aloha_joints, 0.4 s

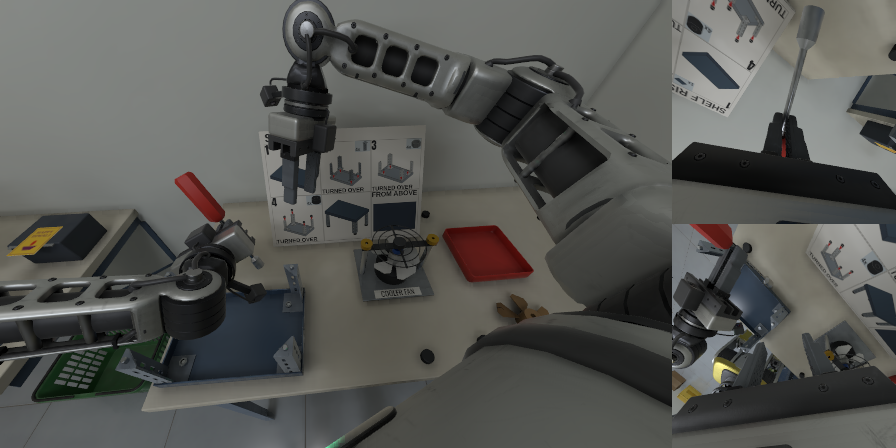R joints 92 39 -77 98 -72 96 25, 420 -116 261, -15 23 -96, 58 -77 -28, 50. L joints 83 25 -111 123 1 -86 127, 481 29 175, 92 -16 -35, 3 94 -33, 7. Torso joints 484. Base. Head -26 46. Camera 113 -35 499, 63 -30 -72, -44 -90 0
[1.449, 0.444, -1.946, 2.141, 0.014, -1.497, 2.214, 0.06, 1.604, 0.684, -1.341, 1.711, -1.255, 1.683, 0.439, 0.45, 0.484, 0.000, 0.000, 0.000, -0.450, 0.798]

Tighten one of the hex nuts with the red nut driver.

[1.470, 0.440, -2.138, 2.193, -0.269, -1.636, 2.163, 0.00, 1.620, 0.598, -1.323, 1.634, -1.283, 1.717, 0.161, 0.45, 0.485, 0.000, 0.000, 0.000, -0.452, 0.796]
